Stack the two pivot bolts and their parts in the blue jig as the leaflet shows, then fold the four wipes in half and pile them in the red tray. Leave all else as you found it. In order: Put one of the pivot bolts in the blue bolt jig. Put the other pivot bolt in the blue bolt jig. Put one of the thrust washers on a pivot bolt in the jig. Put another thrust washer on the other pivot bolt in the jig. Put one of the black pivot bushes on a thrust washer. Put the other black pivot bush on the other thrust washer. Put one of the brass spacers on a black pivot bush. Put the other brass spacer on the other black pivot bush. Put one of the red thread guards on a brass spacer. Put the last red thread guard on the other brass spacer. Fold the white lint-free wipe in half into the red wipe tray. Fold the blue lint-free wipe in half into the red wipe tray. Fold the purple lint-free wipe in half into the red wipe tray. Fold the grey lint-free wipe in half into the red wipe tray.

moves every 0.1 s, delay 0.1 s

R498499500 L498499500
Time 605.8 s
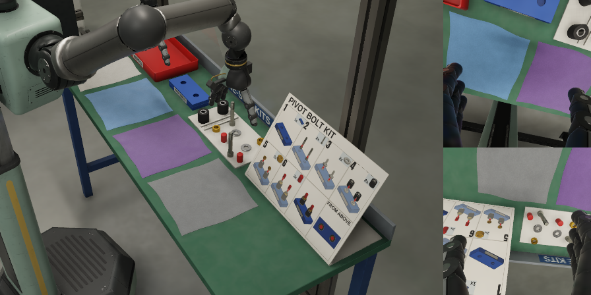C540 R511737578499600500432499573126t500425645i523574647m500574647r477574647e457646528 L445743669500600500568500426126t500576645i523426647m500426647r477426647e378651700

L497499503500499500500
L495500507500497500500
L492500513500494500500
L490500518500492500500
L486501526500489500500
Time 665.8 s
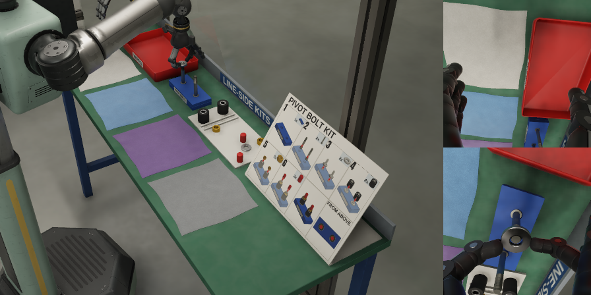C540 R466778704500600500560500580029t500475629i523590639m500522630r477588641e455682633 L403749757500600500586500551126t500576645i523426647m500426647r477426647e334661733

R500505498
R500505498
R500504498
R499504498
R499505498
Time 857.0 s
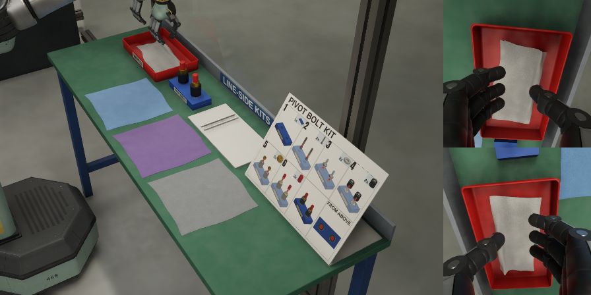C540 R448767738501600501414501449030t500475645i523523647m500523647r477523647e411674674 L427766779500600500586500551030t500525645i523477646m500477646r477477647e353679771

hold
hold
R495499495t500499500i500501500m500502500r500502500 L494500496t500502500i500498500m500498500r500498500
R492499491t500495500i500505500m500505500r500505500 L490499492t500505500i500495500m500494500r500495500
R487498485t500492500i500508500m500508500r500508500 L485498486t500508500i500492500m500491500r500491500
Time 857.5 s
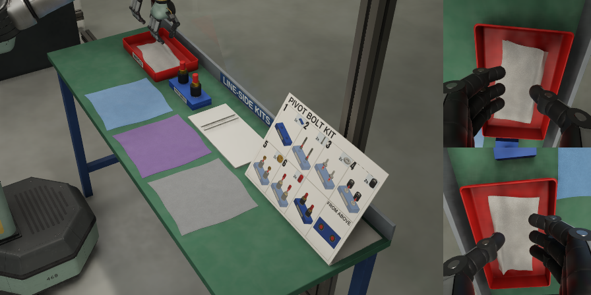C540 R447767737500600500414500449030t500475645i523523647m500523647r477523647e411674673 L426766778500600500586500551030t500525645i523477646m500477646r477477647e352678772

R481497480t500489500i500511500m500510500r500510500 L481498480t500511500i500490500m500489500r500489500
R475497473t500488500i500511500m500511500r500511500 L476498473t500512500i500489500m500489500r500489500e488490516
R471497467t500488500i500512500m500512500r500512500 L472497467t500512500i500488500m500489500r500489500e487484513
R472497464t500489500i500510500m500511500r500511500 L472497464t500511500i500490500m500490500r500490500e491488508
R474498461m500507500 L474498461e495494504
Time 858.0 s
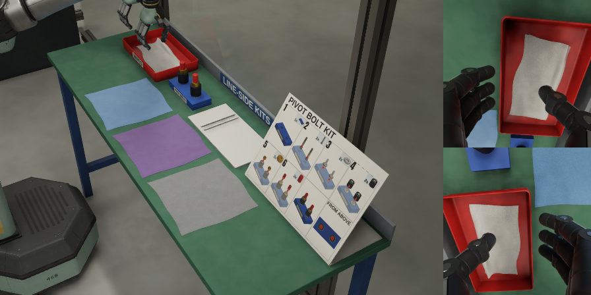C540 R438766727500600500414500449054t500464645i523535647m500535647r477535647e417670657 L417765768500600500586500551055t500537645i523465647m500464646r477464647e345672781

R479500459 L479499460e501498498
R483500458 L484501459
R488501456 L488502456
R492502455 L492502455e512496478
R496503455 L497502456e513492472
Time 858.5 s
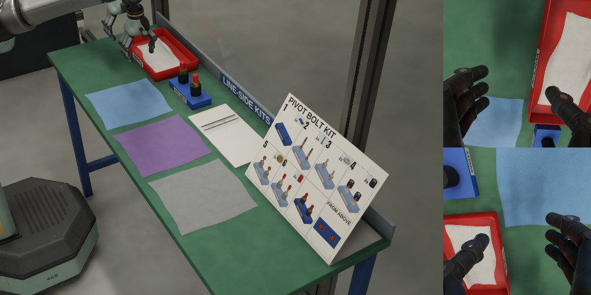C540 R426766703500600500414501449071t500455645i523543647m500544647r477544647e420669633 L406765744500600500586500551072t500545645i523457646m500456646r477456647e345670780

R498504455 L499502456
R499504455 L500503456
R500503456 L501504456
R500503455 L501504456
R500503457 L501503458
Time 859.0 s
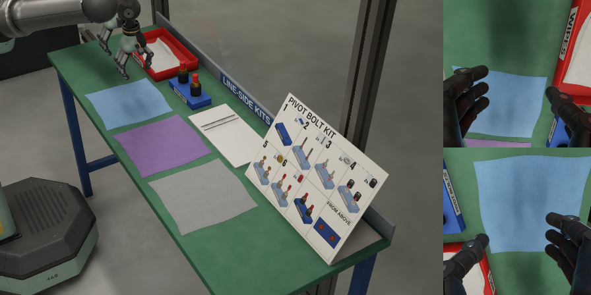C540 R426768678500600501414500449071t500455645i523543647m500544647r477544647e417673608 L406767719500600500586500551072t500546645i523457646m500456646r477456647e353669764

R500502463 L501502464
R499502470 L500502470
R499501480 L499501480
R499500488 L499500488
R499500494 L499500495
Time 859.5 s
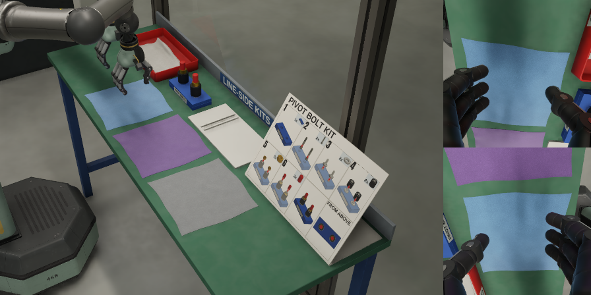C540 R426770660500600501414500449071t500455645i523543647m500544647r477544647e410678591 L407769701500600500586500551072t500546645i523457646m500456646r477456647e358672751

hold
hold
hold
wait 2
L500499501
hold
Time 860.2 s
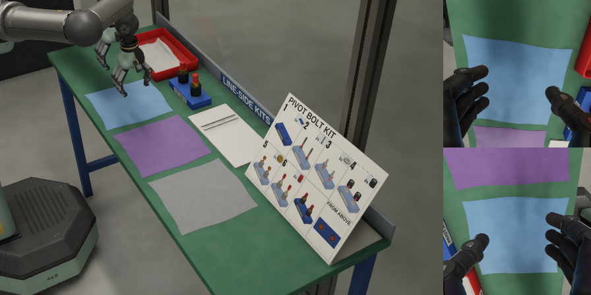C540 R427770658500600500414500449071t500455645i523543647m500544647r477544647e410679590 L407769699500600500586500551072t500546645i523457646m500456646r477456647e358673750

hold
hold
R499501501 L498501500
R499504501 L498504500
R499508500500501500500 L498509501
R499512501 L498513502
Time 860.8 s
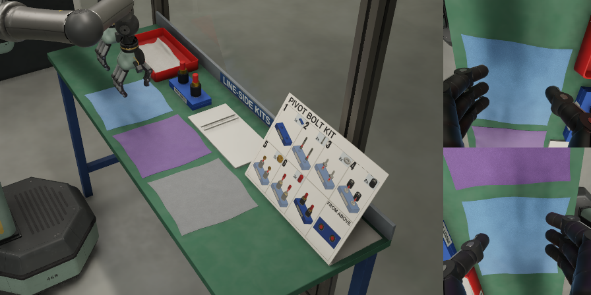C540 R427771658500600500414500449071t500455645i523543647m500544647r477544647e410679590 L407770699500600500586500551072t500546645i523457646m500456646r477456647e358673750

R498517501e503503504 L498517501500501500500
R498520501500501499500 L498520501
R499522501500501499500 L498522502500501500500
R499522501500501500500 L498522502
R499522501 L498523502500501500500
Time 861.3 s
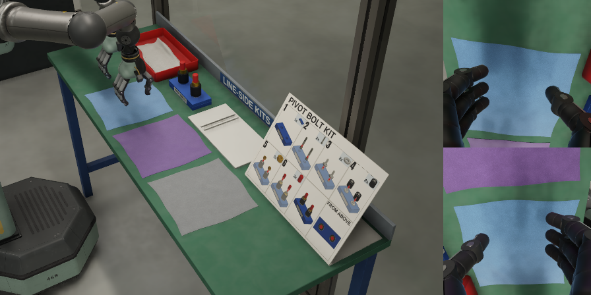C540 R427781658500600500413500450071t500455645i523543647m500544647r477544647e412682592 L407780700499600500587500550072t500546645i523457646m500456646r477456647e359680750

R499522501500501500500 L498523501500501499500
R498522501 L498522501500501499500
R498522501500501499500e504515504 L498522502e502511497
R499518501e503516503 L498518502500501500500
R499514500e502509503 L498514501
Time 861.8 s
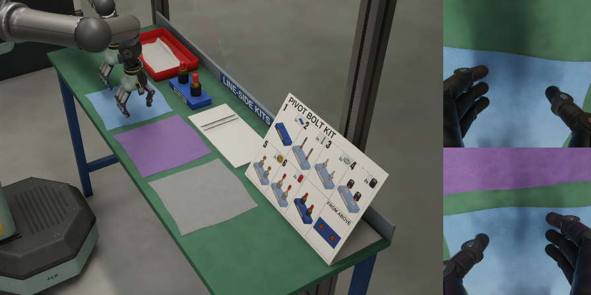C540 R427794659500600500412500452071t500455645i523543647m500544647r477544647e414688595 L407793701500600500587500549072t500546645i523457646m500456646r477456647e361687749

R499509501 L498510500
R499505501 L498506501
R499502501500501500500
hold
hold
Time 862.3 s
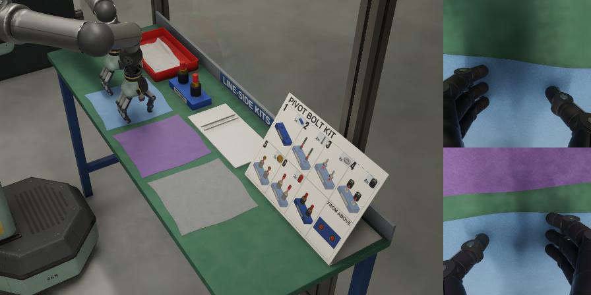C540 R427799659500600500412500452071t500455645i523543647m500544647r477544647e415690596 L407798701500600500588500548072t500546645i523457646m500456646r477456647e361690748

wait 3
R498499501
hold
R499499501
hold
hold
L499500500
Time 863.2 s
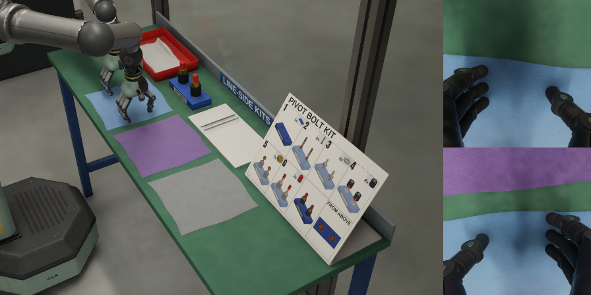C540 R427799659500600500412500453071t500455645i523543647m500544647r477544647e415690596 L407798701500600500588500548072t500546645i523457646m500456646r477456647e361690748

R498501500 L499501500
R498502500 L498502500
R499502500 L498503500
R499502501 L499503500
R499503501 L499502501
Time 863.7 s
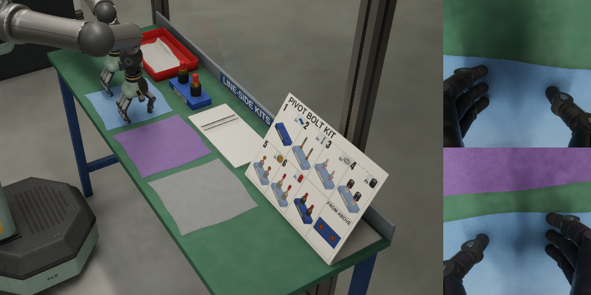C540 R427800659500600500412500453071t500455645i523543647m500544647r477544647e415691597 L407799701500600500588500548072t500546645i523457646m500456646r477456647e361691748

R499503500 L498502501
L498503501
L499503501
Li500499500
R498502500
Rr500499500
hold
Li500499501
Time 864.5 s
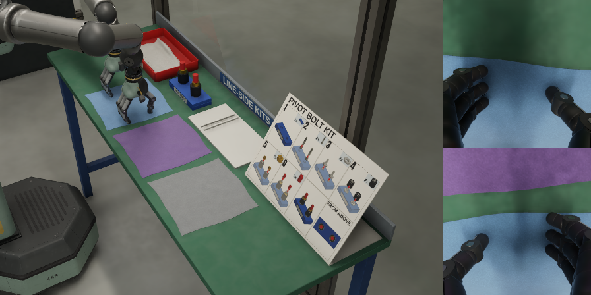C540 R427800659499600500412499452072t500454645i523544646m500544647r477544647e415691597 L407800701500600500588500548072t500546645i523456647m500456646r477456646e361692747

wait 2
R499502500500500501500m500501500
Ri500501500
hold
Rt500499500 L498502501
R498503500r500501500
hold
R498502500m500499500
Lt500500499
hold
Ri500501501
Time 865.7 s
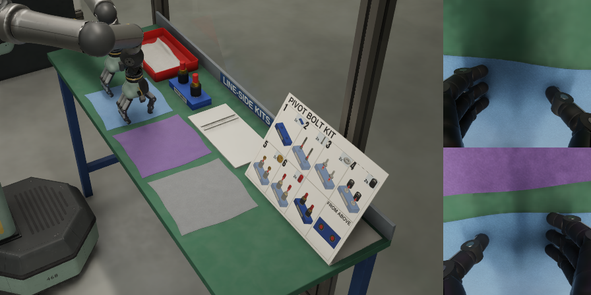C540 R427801660499600500412499452072t500455645i523544646m500544647r477544647e416691598 L407800701499600500588501548072t500546644i523456647m500456646r477456646e361692747

hold
Lt500500501i500498500
Rt500503500i500497500m500497500r500497500 Lt500496501i500503500m500504500r500504500
Rt500507500i500493500m500493500r500493500 L498503501499501500500t500492500i500507500m500507500r500507500
Rt500510500i500490500m500490500r500490500 Lt500489500i500510500m500510500r500510500
Rt500512500i500488500m500488500r500488500 Lt500492500i500512500m500511500r500512500
R499503500t500512500i500488500m500488500r500488500 L498503500t500501500i500503500m500512500r500512500
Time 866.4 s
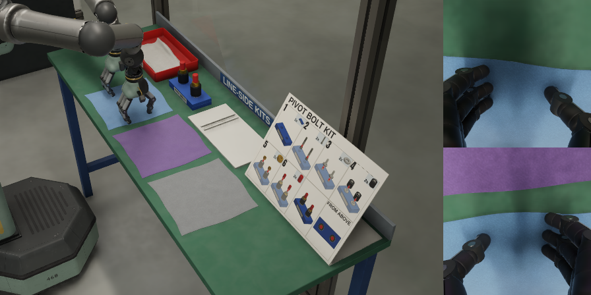C540 R427800660499600499412499452065t500457645i523542647m500539647r477539647e416691598 L407800701499600499588501548064t500544645i523458647m500462646r477461647e361692748

Rt500499500i500488500m500488500r500488500 Li500498500m500512500r500512500
Ri500496500m500487500r500488500 Lm500512500r500512500
Rt500502500i500499500m500498500r500499500 Lt500496500i500502500m500499500r500502500
R501503500500500500500t500510499i500497499m500497499r500499499 L500502501t500489499i500506499m500500499r500504498
Rt500517498i500494499m500494498r500496498 Lt500482498i500510499m500502498r500507498
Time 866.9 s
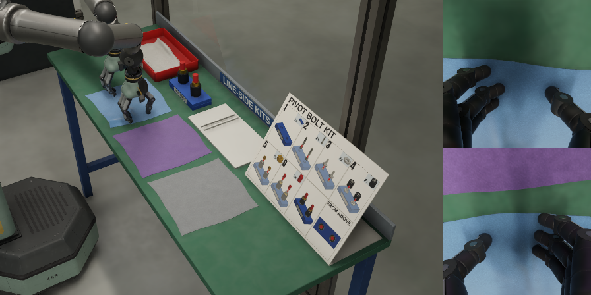C540 R426800660498600499412498452053t500459645i523534647m500530647r477527647e416691598 L406800701499600499588501547051t500544645i523460647m500475646r477469647e361692748

R499502500t500520496i500492498m500491497r500493497 L499503500t500481497i500510499m500506498r500509498
Rt500518496i500492499m500491498r500492498 Lt500482497i500509499m500507499r500508499
R497502498t500515497i500492499m500492499r500492499 L496502499500500501500t500485497i500510499m500507499r500507499
Rt500511497i500492499m500493499r500492499 Lt500488498i500511499m500507499r500507499
R499502499t500508498i500492499m500493499r500492499 Lt500491499i500510499m500507499r500507499
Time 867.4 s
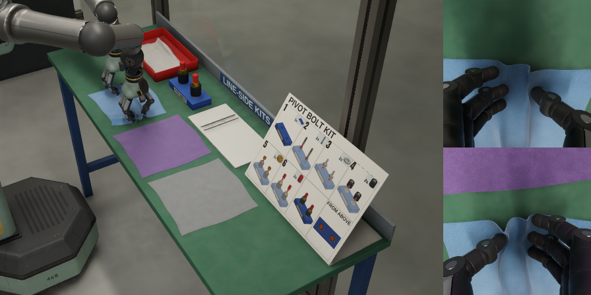C540 R427801660498600499412498452023t500480642i523526645m500520645r477519645e416691598 L406800701499600499588502548024t500524642i523470645m500483644r477481645e361692748

R500502500t500507499i500492499m500493499r500493499 L500502501t500493499i500510499m500506499r500507499
Rr500494500 Lt500494499i500510499m500506500r500506500
R501502501t500505500i500494500m500495500r500494500 Lt500495499i500510499m500505500r500505500
Rt500504500i500494500m500495500r500494500 L500503501t500495500i500510499m500505500r500504500
R500503500i500495500 Lt500495500i500510499m500504500r500505500
